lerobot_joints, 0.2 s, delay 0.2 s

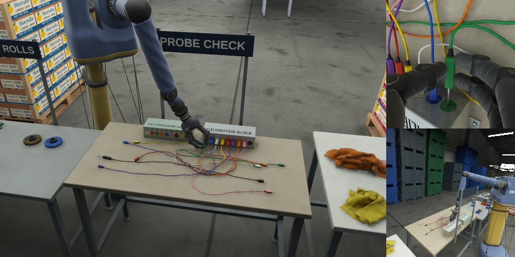R joints 27 107 -102 103 13 -16 -61, 272 -942 53, 43 -33 -84, -67 51 -54, 7, tips 0 -16 175, 15 14 177, -15 14 177. Torso joints 909. Base. Camera -407 -2311 1123, 35 77 -54, 91 -41 0
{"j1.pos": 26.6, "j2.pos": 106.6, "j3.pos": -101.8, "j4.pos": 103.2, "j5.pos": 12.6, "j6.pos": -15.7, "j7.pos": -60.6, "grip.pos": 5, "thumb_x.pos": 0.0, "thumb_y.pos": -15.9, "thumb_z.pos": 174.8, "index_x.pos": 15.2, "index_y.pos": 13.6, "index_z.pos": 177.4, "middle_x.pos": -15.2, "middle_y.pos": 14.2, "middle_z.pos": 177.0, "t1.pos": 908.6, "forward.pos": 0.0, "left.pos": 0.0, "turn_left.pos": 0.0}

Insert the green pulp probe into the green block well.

{"j1.pos": 26.7, "j2.pos": 106.5, "j3.pos": -100.8, "j4.pos": 104.7, "j5.pos": 11.6, "j6.pos": -17.3, "j7.pos": -60.7, "grip.pos": 0, "thumb_x.pos": 0.0, "thumb_y.pos": 12.1, "thumb_z.pos": 160.3, "index_x.pos": 15.2, "index_y.pos": -11.4, "index_z.pos": 165.4, "middle_x.pos": -15.2, "middle_y.pos": -8.4, "middle_z.pos": 166.2, "t1.pos": 908.4, "forward.pos": 0.0, "left.pos": 0.0, "turn_left.pos": 0.0}
